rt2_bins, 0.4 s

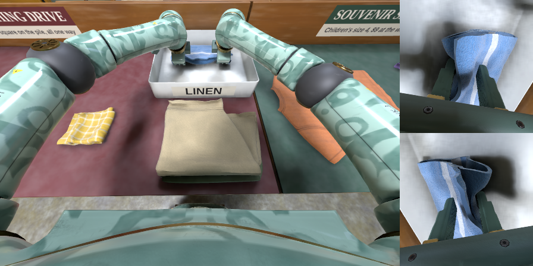R 785 -91 39, 63 -1 -78, -78 0 -63, 30. L 782 82 35, 63 0 -78, 78 0 63, 30. Base. Head 0 62. Camera 199 0 405, 47 0 -88, 0 -100 0

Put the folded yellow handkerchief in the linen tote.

0 111 128 127 128 154 128 186 111 128 127 128 153 128 185 128 128 128 128 128
